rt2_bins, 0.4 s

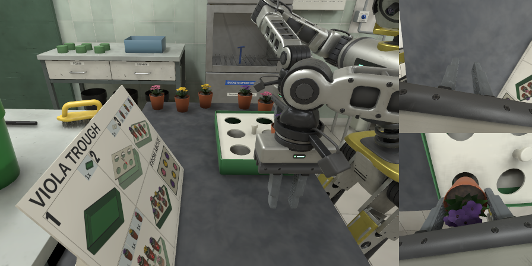R 330 4 118, 0 0 -100, 3 -100 0, 67. L 468 320 151, 0 0 -100, 99 -12 0, 25. Base. Camera 658 640 466, -11 -87 -47, -99 12 1

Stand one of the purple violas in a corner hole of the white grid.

0 129 128 95 128 128 128 106 128 128 128 128 128 128 197 128 128 128
